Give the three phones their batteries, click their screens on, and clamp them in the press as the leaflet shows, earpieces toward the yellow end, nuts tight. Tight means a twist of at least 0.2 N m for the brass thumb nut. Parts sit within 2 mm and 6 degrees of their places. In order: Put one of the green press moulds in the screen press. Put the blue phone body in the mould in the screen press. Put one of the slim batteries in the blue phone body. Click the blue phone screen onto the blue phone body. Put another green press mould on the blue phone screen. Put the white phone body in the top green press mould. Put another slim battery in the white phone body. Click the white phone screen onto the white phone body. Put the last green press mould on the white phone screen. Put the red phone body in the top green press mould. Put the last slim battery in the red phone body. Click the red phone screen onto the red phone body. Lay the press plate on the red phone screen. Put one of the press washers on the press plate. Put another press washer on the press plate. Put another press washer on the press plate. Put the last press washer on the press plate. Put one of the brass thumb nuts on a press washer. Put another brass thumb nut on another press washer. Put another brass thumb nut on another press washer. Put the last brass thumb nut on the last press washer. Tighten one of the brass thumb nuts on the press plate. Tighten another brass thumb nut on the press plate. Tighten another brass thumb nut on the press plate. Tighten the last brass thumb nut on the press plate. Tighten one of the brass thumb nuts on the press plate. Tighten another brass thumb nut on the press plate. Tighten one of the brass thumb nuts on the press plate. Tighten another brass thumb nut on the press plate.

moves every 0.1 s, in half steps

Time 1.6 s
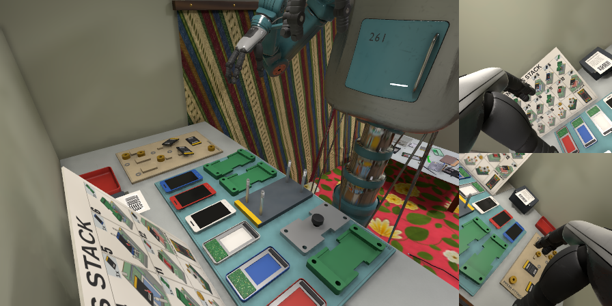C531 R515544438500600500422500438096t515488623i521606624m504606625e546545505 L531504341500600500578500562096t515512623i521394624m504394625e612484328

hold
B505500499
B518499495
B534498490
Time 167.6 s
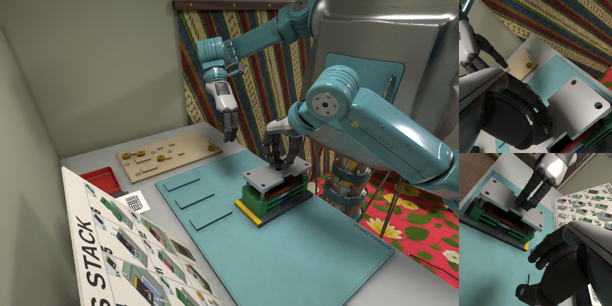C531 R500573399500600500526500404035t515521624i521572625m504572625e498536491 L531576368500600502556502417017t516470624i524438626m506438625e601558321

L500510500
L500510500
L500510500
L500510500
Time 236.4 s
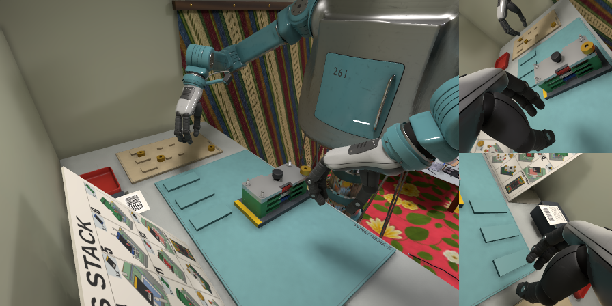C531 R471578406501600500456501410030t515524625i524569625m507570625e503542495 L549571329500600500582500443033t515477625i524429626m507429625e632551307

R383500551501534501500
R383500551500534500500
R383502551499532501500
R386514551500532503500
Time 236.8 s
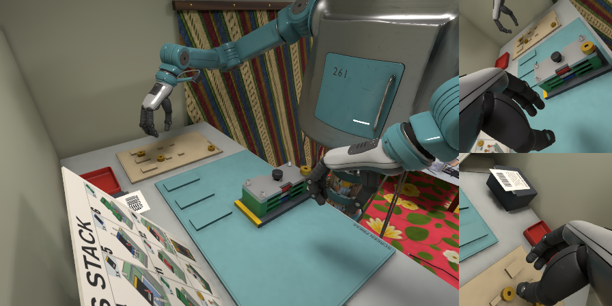C531 R445578416501600500435500424030t515524625i524569625m507570625e501539494 L549571329500600500582500443033t515477625i524429626m507429625e632551307

R389526548500532503500
R404552540501532501500
R425572532501530501500
R456574519500522503500
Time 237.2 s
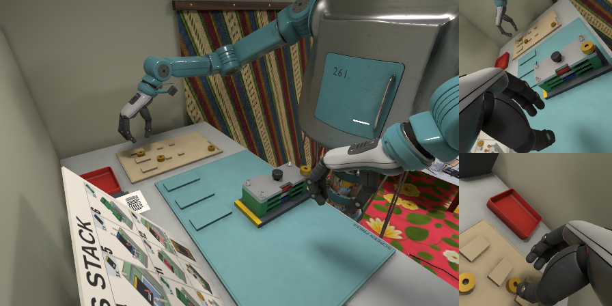C531 R427590424501600500420501440030t515524625i524569625m507570625e499541487 L549571329500600500582500443033t515477625i524429626m507429625e632551307

R481560509500512503500
R496536502
hold
hold
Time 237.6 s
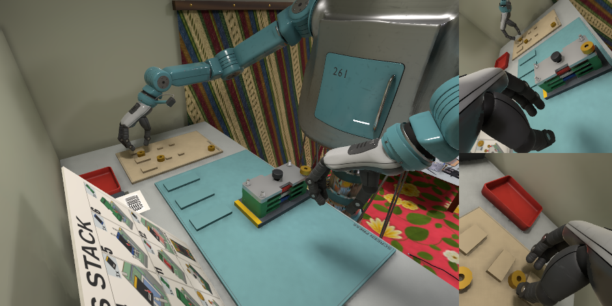C531 R425596425500600500418500443030t515524625i524569625m507570625e500544485 L549571329500600500582500443033t515477625i524429626m507429625e632551307

hold
R501514499
R501526499
R501532499
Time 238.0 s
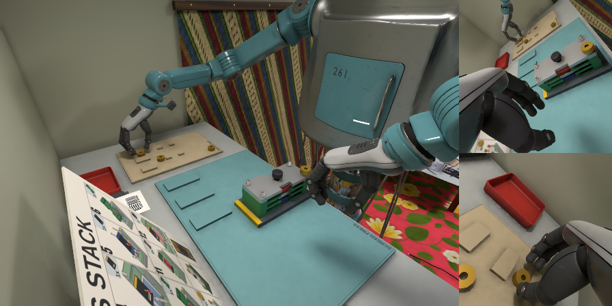C531 R426599425500600500418500443030t515524625i524569625m507570625e501545484 L549571329500600500582500443033t515477625i524429626m507429625e632551307

R500528500
R500522500
R500514500
hold
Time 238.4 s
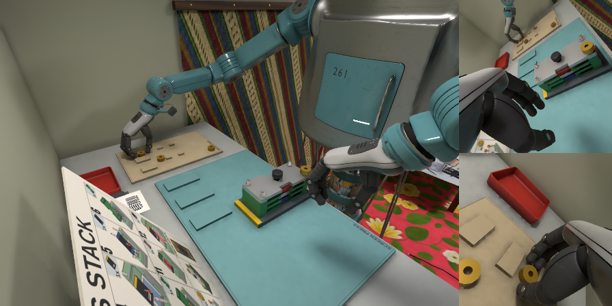C531 R425603425500600500418500443030t515524625i524569625m507570625e501547483 L549571329500600500582500443033t515477625i524429626m507429625e632551307

hold
R500502500t500503500i500498500m500498500
Rt500506500i500495500m500495500
hold
Rt500506500i500495500m500495500
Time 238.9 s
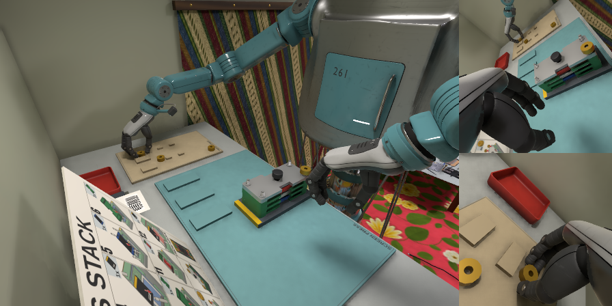C531 R426603425500600500418500443024t515526625i524565625m507565625e501547483 L549571329500600500582500443033t515477625i524429626m507429625e632551307

Rt500507499i500495500m500495500
Rt500504499i500499500m500499500
Rt500508498i499499499m500498499
Rt501513497i499497499m499497498
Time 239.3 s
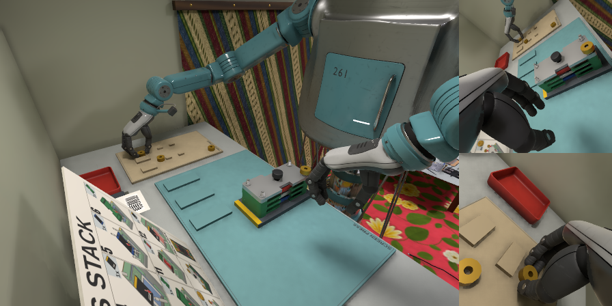C531 R426603425500600500418500443020t515528625i524563625m507563625e501546483 L549571329500600500582500443033t515477625i524429626m507429625e632551307

Rt501515496i499495499m499495498
Ri499495499
Rt501514496i499494498m500493498
hold
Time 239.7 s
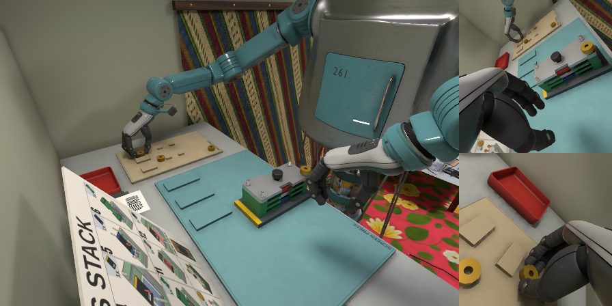C531 R426603425500600500418500443018t515530624i523563625m506563625e501547483 L549571329500600500582500443033t515477625i524429626m507429625e632551307

hold
hold
R501484499
R503462497500496500500
R509432490500484500500e488470522
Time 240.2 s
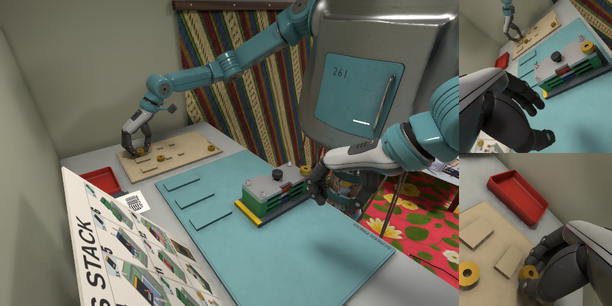C531 R426600424500600500419500442018t515530624i524563625m506563625e501545484 L548571329500600500582500443033t515477625i524429626m507429625e632551307

R523412480500472500500
R544410467500464500500
R566420449500460500500
R582442434500458500500
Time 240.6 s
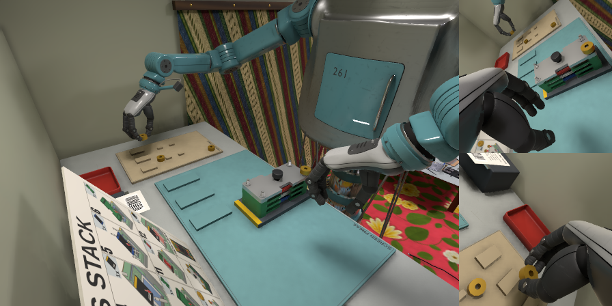C531 R435582418500600500435500424018t515530624i524563625m506563625e499539489 L549571329500600500582500443033t515477625i524429626m507429625e632551307

R593466425501458499500
R598486422500458497500
R601496422499458499500
R601500422499458499500
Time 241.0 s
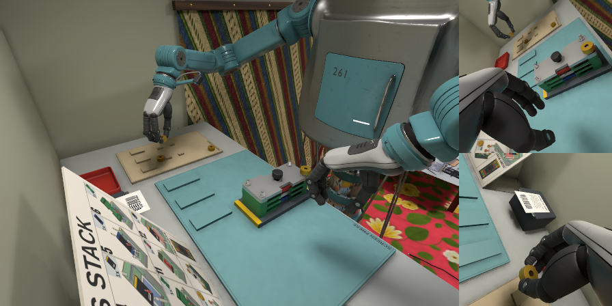C531 R455578402499600500461500408018t515530624i524563625m506563625e499541486 L549571329500600500582500443033t515477625i524429626m507429625e632551307

R598500422501458499500
R597500420501460499500
R598500422499460499500t500513496i499494498m500493497
R600500423499460499500
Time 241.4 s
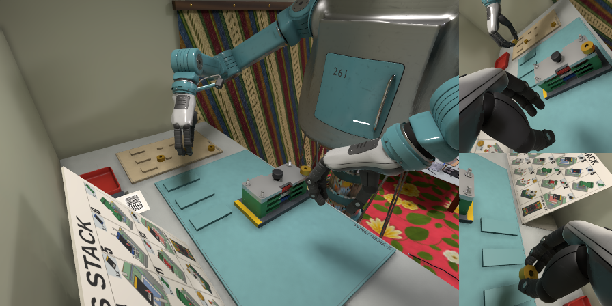C531 R476578385500600500490500401018t515530624i524563625m506563625e499545476 L549571329500600500582500443033t515477625i524429626m507429625e631551307

R600500423500458500500
R598498422500458500500
R598500422499460499500
R598500422499460499500
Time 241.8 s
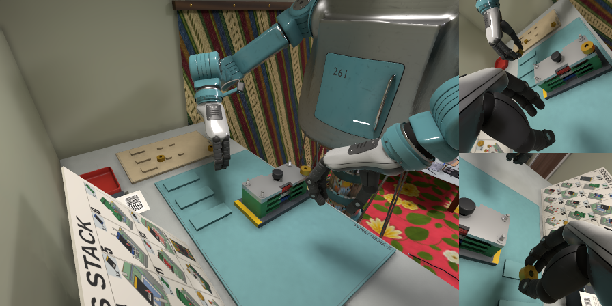C531 R498578369500600500520500402018t514530624i523562625m506563625e499548461 L549571329500600500582500443033t515477625i524429626m507429625e631551307

R596500425500460500500
R583502432500464500500
R570506444500472500500
R546512464500480500500
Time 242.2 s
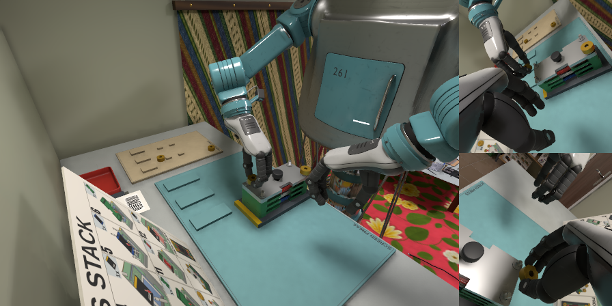C531 R516579355500600501545501411018t514530624i523562625m506563625e503548444 L549571329500600500582500443033t515477625i524429626m507429625e631551307

R525516482499488499500
R510512492499494499500
hold
hold
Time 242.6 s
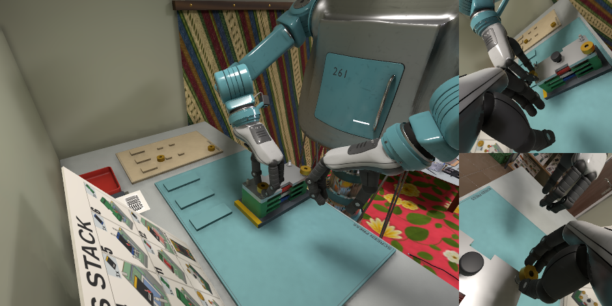C531 R520581353500600500550500414018t514530624i523562625m506563625e505549441 L549571329500600500582500443033t515477625i524429626m507429625e631551307

hold
hold
R500502503496500502500
hold
R501500501
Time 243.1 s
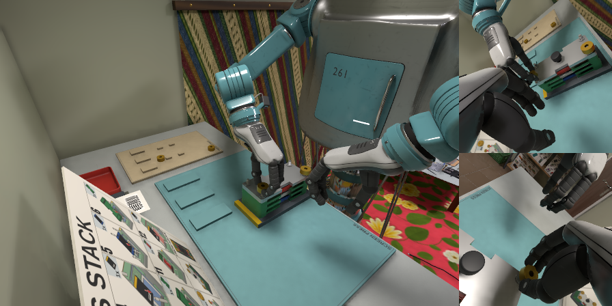C531 R520581353499600498550499414018t514530624i523562625m506563625e505549442 L549571329500600500582500443033t515477625i524429626m507429625e632551307

R500502500
R500506500
R500508500
R500510500
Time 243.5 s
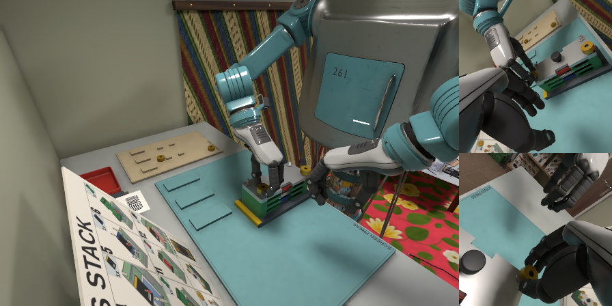C531 R520582353499600498550499414018t514530624i523562625m506563625e505550443 L549571329500600500582500443033t515477625i524429626m507429625e632551307

R500510500
R500508500
R500504500
R500502500
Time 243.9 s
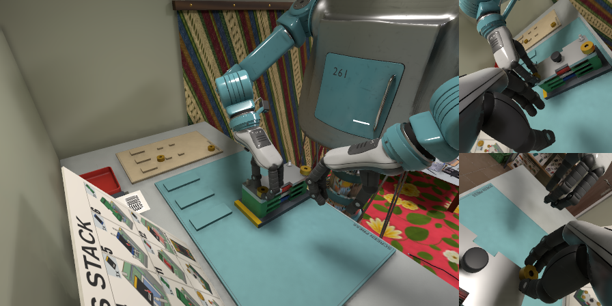C531 R520584353499600498550499414018t514530624i524562625m506563625e505550443 L549571329500600500582500443033t515477625i524429626m507429625e632551307

hold
Rt501512497
hold
R500500500500512500500
R500500500500534500500
R500502500500558500500
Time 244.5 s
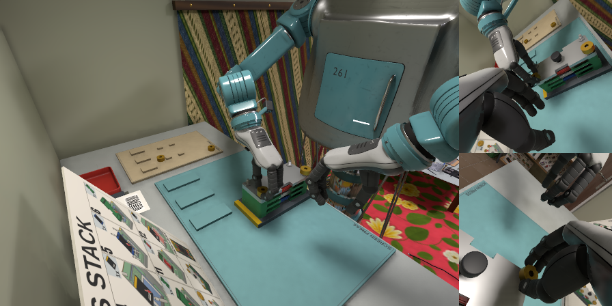C531 R520584353499600498540499409018t514529624i524562625m506563625e506552444 L549571329500600500582500443033t515477625i524429626m507429625e632551307

R500502500500574500500
R501502499500578500500
R500500497500574500500
R499500499500554500500t501506499i500497500m500496499
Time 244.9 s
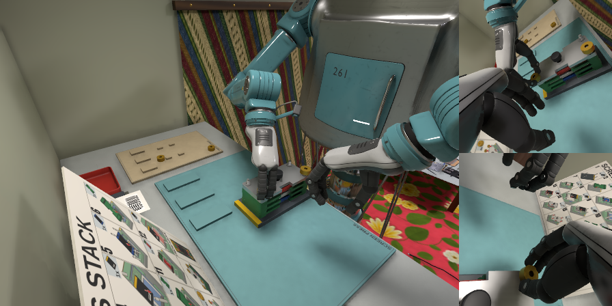C531 R520584353498600499488499401018t514529624i523562625m506563625e511558445 L549571329500600500582500443033t515477625i524429626m507429625e632551307

R499500499500526500500t500501500i500501500m500500501
Rt500499500m500501500
Rt500499500i500502500m500502500
Rt500499499i500503500m500503499
Rt500498500i500503500m500503500
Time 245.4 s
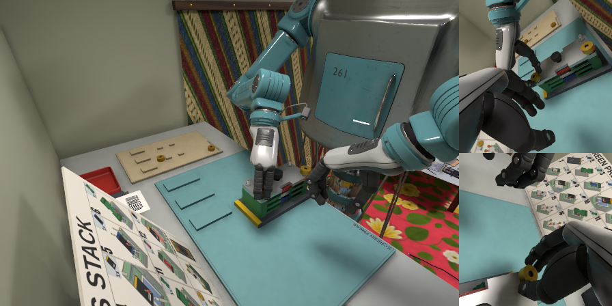C531 R520584353498600499476499403024t514527624i524565625m507566625e513559444 L549571329500600500582500443033t515477625i524429626m507429625e632551307

Rt500497500m500503500
hold
Rt501499500i500501500m500502500
Ri500502500
R500498500t501499500i500503500m500502500
R500496500
R496484504t501500500m500501500
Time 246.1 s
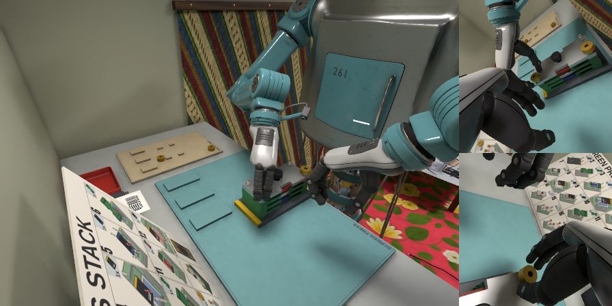C531 R520583353498600499477499403030t515524625i524569625m507570625e513559444 L549571329500600500582500443033t515477625i524429626m507429625e632551307

R488470513500496500500
R467470530500490500500m500499500
R442480552500486500500
R420490570500484500500
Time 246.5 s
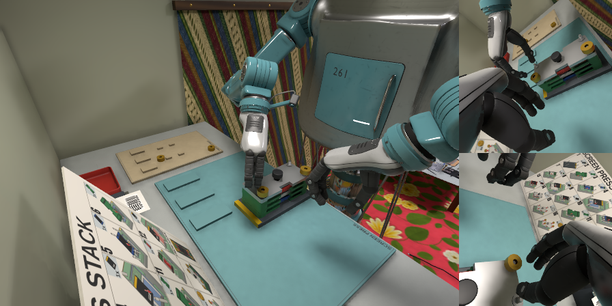C531 R513578359498600499482499402030t515524624i524569625m507569625e508556450 L549571329500600500582500443033t515477625i524429626m507429625e632551307

R410496578501482499500
R409500579501480499500
R409500579500480500500
R410500581500482500500
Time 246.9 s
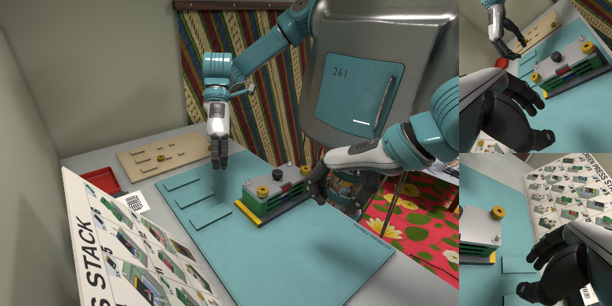C531 R493578375499600499497499400030t515524624i524569625m507569625e501550468 L549571329500600500582500443033t515477625i524429626m507429625e632551307

R410500581501482499500
R409500579501480499500
R409500579501480499500
R409502579500482500500
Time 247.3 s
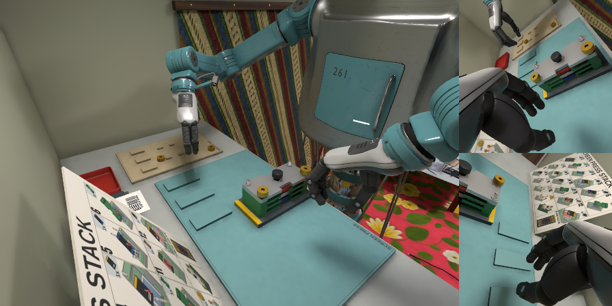C531 R474578392500600499511499401030t515524624i524569625m507569625e498543479 L549571329500600500582500443033t515477625i524429626m507429625e632551307

R409504579501482501500
R409510579501482501500
R412520579503480500500
R423542570503480500500
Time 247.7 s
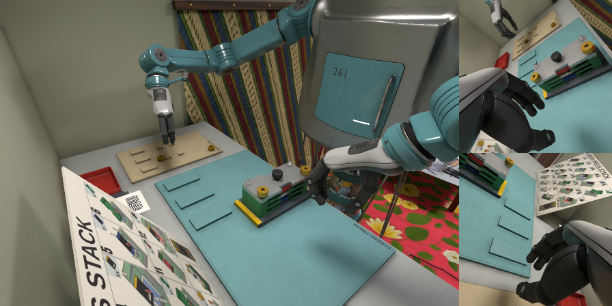C531 R454580409500600500524500403030t515524624i524569625m507569625e496539480 L549571329500600500582500443033t515477625i524429626m507429625e632551307

R435564557501482501500
R457572539501486501500
R477566520501492501500
R492546506501496501500
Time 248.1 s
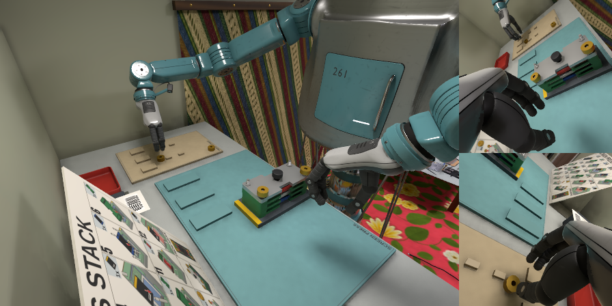C531 R444593417501600499534499406030t515524624i524569625m507569625e494538472 L549571329500600500582500443033t515477625i524429626m507429625e632551307

R499522501
hold
hold
hold
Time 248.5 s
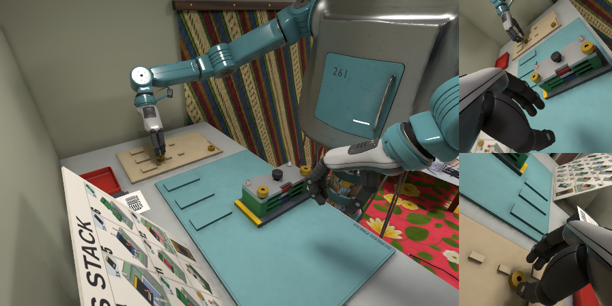C531 R444596418500600500534500406030t515524624i524569625m507569625e494539471 L549571329500600500582500443033t515477625i524429626m507429625e632551307

R499512499
R499526499
R500530500
R500528500
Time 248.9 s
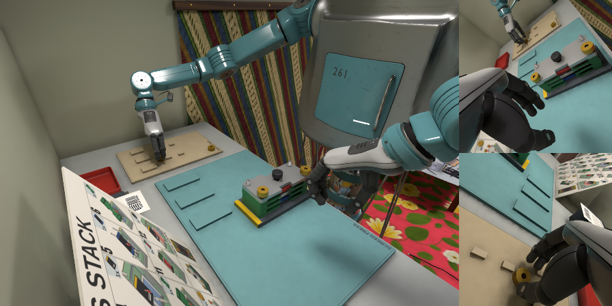C531 R444600418500600500534500406030t515524624i524569625m507569625e495540469 L549571329500600500582500443033t515477625i524429626m507429625e632551307

R500520500
R500514500
hold
hold
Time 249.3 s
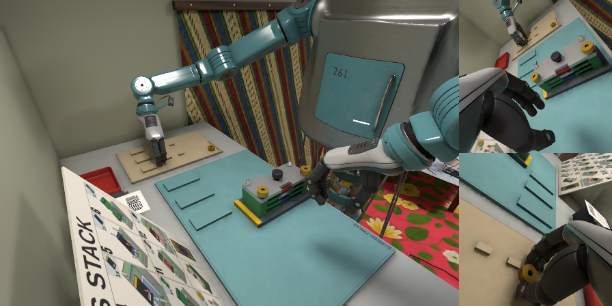C531 R444603418500600500534500406030t516524624i524569625m507569625e495540467 L549571329500600500582500443033t515477625i524429626m507429625e632551307

Rt500503500i500499501m500497500
Rt500505500i500493501m500495500
Ri500493500m500495500
Rt500506500i500493500m500495500
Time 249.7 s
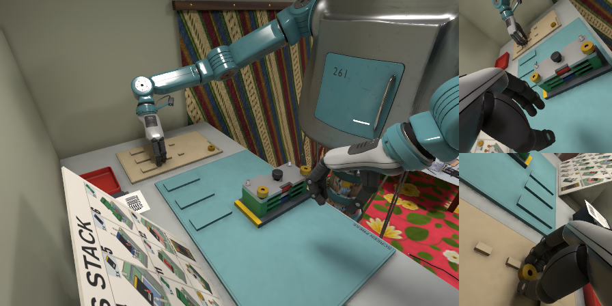C531 R444603418500600500534500406021t516528625i524564626m507564625e495540467 L549571329500600500582500443033t515477625i524429626m507429625e632551307

Rt500505500i500495499m500496500
Rt500505499m500499499
R500502500t500509497i499495498m500497498
Rt501514495i498494497m499495497
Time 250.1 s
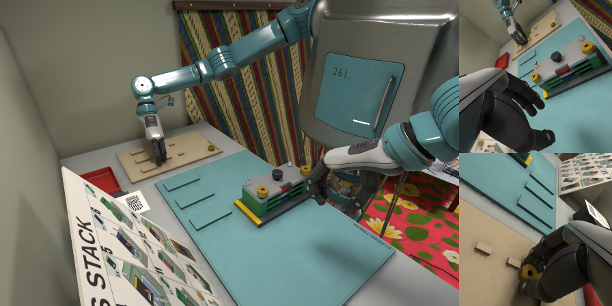C531 R444603418500600500534500406019t515529625i524563625m507563625e495540467 L549571329500600500582500443033t515477625i524429626m507429625e632551307

Ri499494498
Ri499493498m500494498
Ri499492498
hold
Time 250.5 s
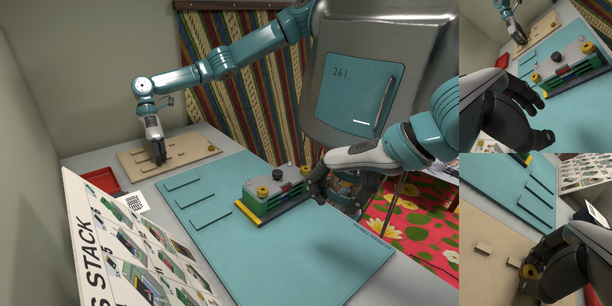C531 R444603418500600500534500406018t515530624i524563625m507563625e495540467 L549571329500600500582500443033t515477625i524429626m507429625e632551307

Rt501513497
hold
hold
R500484500
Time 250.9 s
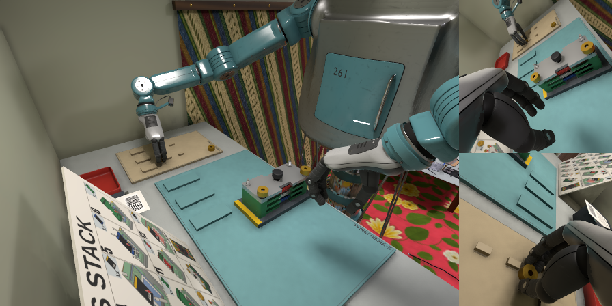C531 R444603418500600500534500406018t515530624i524563625m507562625e495540467 L549571329500600500582500443033t515477625i524429626m507429625e632551307

R504462498
R513434495500498500500
R527414492500496500500e498484550
R552410482500496500500
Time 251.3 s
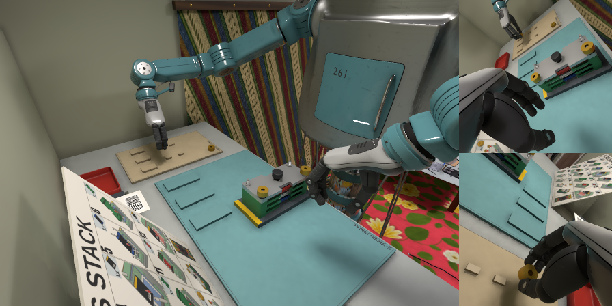C531 R448588416499600500536500407018t515530624i524563625m507562625e495538475 L549571329500600500582500443033t515477625i524429626m507429625e632551307

R577422472501494499500
R596444466499494499500
R607468459499494499500
R614486458500494497500
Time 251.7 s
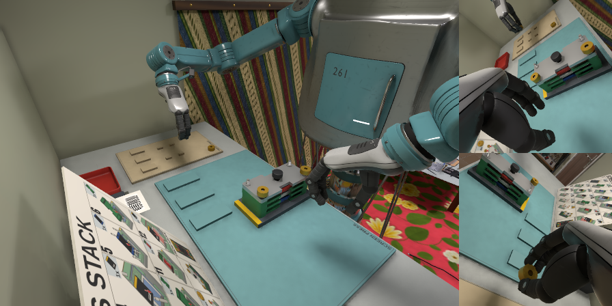C531 R469578409499600501540501408018t515530624i524563625m507562625e497539485 L549571329500600500582500443033t515477625i524429626m507429625e632551307

R615494456500494497500
R617500458499494499500
R618502456499494499500
R615500456
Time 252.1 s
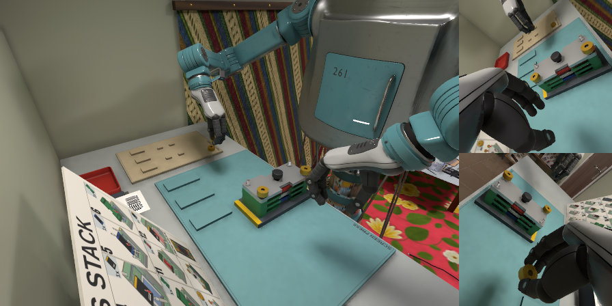C531 R494578400499600501543501410018t515530624i524563625m507562625e501543487 L549571329500600500582500443033t515477625i524429626m507429625e632551307

R615500456499494499500
R615500456499494499500
R615500456499494499500
R614500458499494499500
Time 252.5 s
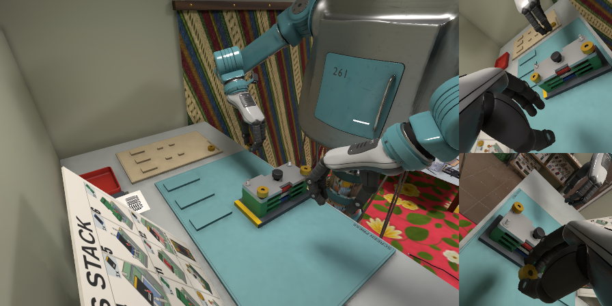C531 R519578392499600500547500412018t515530624i524563625m507562625e503549481 L549571329500600500582500443033t515477625i524429626m507429625e632551307

R613500459
R602502463500496497500
R585506469499496499500
R556512480500496500500
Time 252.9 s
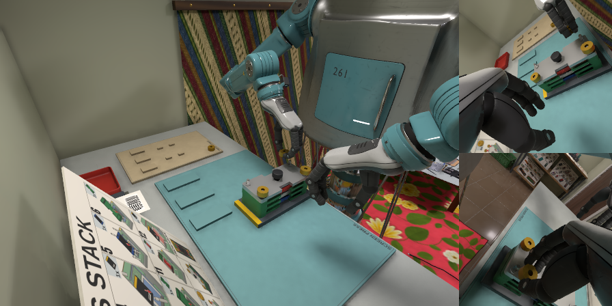C531 R539579385500600500549500413018t515530624i524563625m507562625e507556469 L549571329500600500582500443033t515477625i524429626m507429625e632551307

R531518490
hold
R503504500t502514496
R499500499
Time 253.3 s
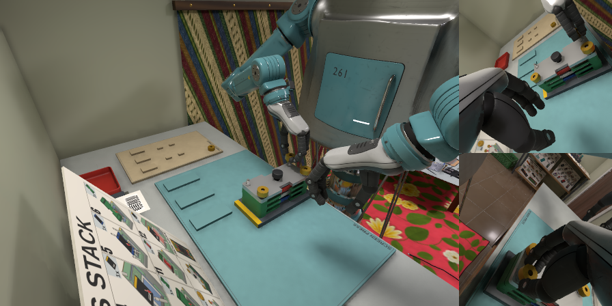C531 R541581384500600500550500413018t515530624i524563625m507562625e508558467 L549571329500600500582500443033t515477625i524429626m507429625e632551307

hold
hold
R499502499
R500504497
hold
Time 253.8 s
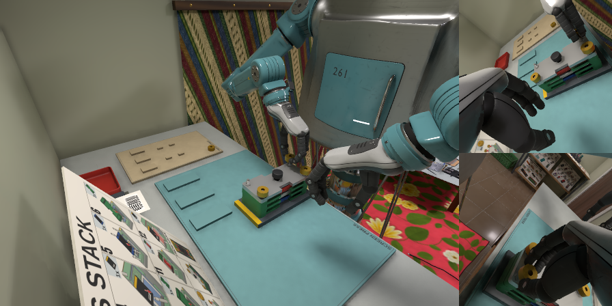C531 R541581384500600500550500413018t516530624i524563625m507562625e508558467 L549571329500600500582500443033t515477625i524429626m507429625e632551307

hold
R500502500
R500506500
R500510500
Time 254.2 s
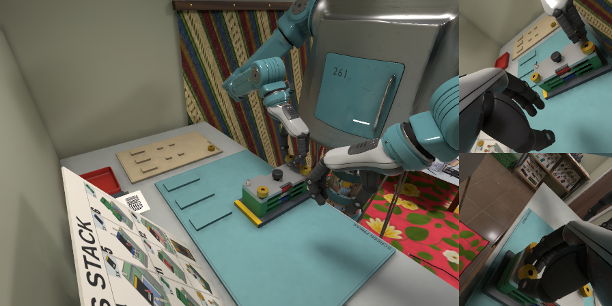C531 R541582383500600500550500413018t516530624i524563625m507562625e509558467 L549571329500600500582500443033t515477625i524429626m507429625e632551307

R499510501
R500500500
hold
hold
